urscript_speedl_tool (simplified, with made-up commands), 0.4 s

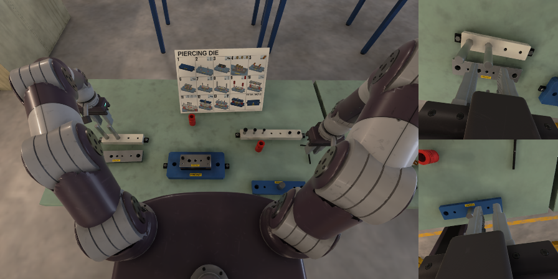R 370 672 329, 0 100 1, 100 0 1, 17. L -426 704 473, 0 100 -1, 100 0 0, 34. Base. Head -1 61. Camera 1729, 0 88 48, 100 0 0

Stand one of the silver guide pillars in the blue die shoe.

right: speedl(in_tool([0.000, 0.000, 0.000, 0.00, 0.00, 0.00]), a=5)
right: rq_move(209)
left: speedl(in_tool([0.002, 0.000, 0.030, 0.00, 0.02, 0.02]), a=5)
left: rq_move(163)
set_base([0.000, 0.000, 0.000])
set_head([0.00, 0.00])
